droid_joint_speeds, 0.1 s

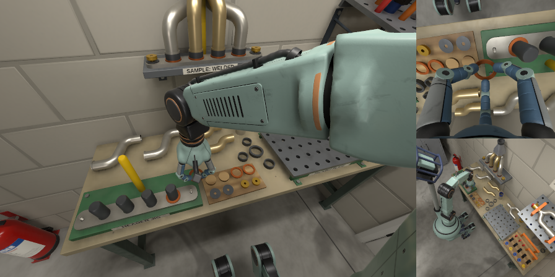R joints -27 -5 109 -7 63 -25, 366 162 867, 0 0 -100, 58 82 0, 31, tips 0 -23 146, 22 11 146, -21 11 146. Torso joints 36. Base. Head -14 45. Camera 98 190 1281, 69 -18 -70, -25 -97 0

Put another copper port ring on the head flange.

[-0.57, 0.21, -0.36, -0.11, 0.23, 0.41, 0.88, 0.000, 0.000, 0.000, 0.000, 0.000, 0.000, 0.000, 0.000, 0.000, 0.000, 0.000, 0.000, 0.00, 0.00, 0.00]
